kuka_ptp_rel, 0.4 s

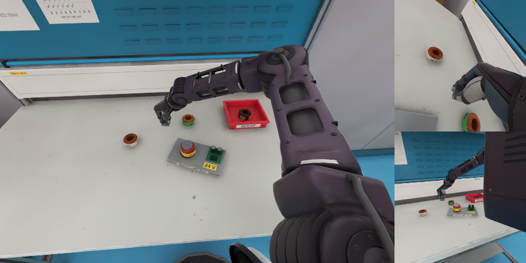R joints 101 40 -124 88 78 -30 33, 593 -148 89, 0 -1 -100, 90 44 0, 6, tips 11 27 105, 20 44 106, 5 46 105, -8 34 50, -18 33 46. Torso joints 638. Base. Head -28 48. Camera 121 -39 557, 59 -31 -74, -47 -88 0

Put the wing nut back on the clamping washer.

PTP_REL {A1 2.42, A2 9.44, A3 1.85, A4 21.00, A5 -21.93, A6 -17.29, A7 32.74}
GRIP(0.0)
SET_thumb({thumb_x 1.1, thumb_y 0.7, thumb_z -1.0})
SET_ring({ring_x -0.9, ring_y 0.9, ring_z -2.7})
SET_little({little_x -0.3, little_y 1.0, little_z -0.9})
SET_torso({t1 2.1})
